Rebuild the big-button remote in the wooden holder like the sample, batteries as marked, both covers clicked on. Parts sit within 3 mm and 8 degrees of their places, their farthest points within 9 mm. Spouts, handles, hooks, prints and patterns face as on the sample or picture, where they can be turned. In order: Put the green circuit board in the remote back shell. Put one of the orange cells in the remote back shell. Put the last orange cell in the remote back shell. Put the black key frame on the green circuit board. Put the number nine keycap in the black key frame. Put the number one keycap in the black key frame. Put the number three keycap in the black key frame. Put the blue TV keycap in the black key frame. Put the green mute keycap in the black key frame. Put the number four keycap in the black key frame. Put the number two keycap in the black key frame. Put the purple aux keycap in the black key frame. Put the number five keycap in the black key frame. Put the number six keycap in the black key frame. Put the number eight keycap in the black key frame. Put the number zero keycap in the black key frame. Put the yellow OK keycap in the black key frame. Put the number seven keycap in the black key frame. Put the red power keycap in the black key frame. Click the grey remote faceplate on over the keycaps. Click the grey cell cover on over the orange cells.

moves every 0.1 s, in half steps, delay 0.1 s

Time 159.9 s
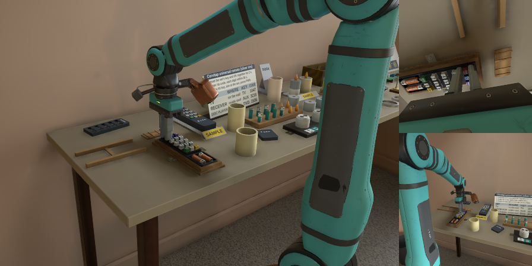C523 R480609494500600500438501578015

R430462543501496502540
R396474565500492500540
R376484578500492500540
R367492581500490500527
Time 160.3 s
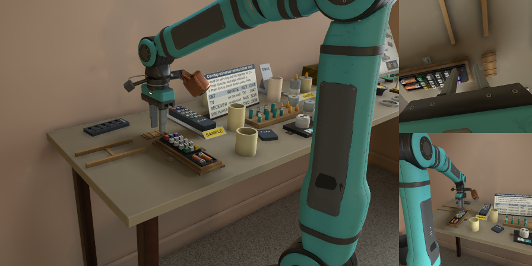C523 R472604499500600500437500577047

R362496582501490502500
R363498584501490502500
R365502582501490502500
R373512580501492502500
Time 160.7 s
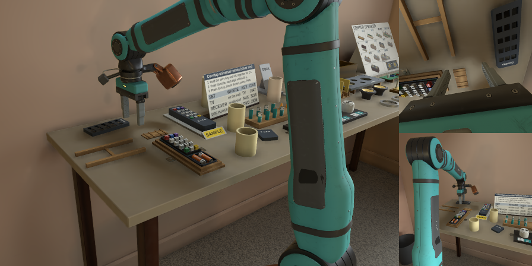C523 R450603512501600500432501574074

R384522570499492503500
R415530553
R447530532501496502500
R476522515501498502500
